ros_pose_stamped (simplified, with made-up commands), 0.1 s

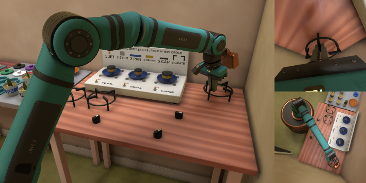R 921 -280 61, 24 -7 -97, 26 97 0, 6. Camera 45 -569 522, 67 56 -48, 63 -77 -2
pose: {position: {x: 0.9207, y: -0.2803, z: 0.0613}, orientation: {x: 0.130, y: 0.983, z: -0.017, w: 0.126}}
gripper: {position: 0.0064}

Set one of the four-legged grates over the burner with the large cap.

pose: {position: {x: 0.9034, y: -0.2649, z: 0.0975}, orientation: {x: 0.135, y: 0.982, z: -0.017, w: 0.131}}
gripper: {position: 0.0000}
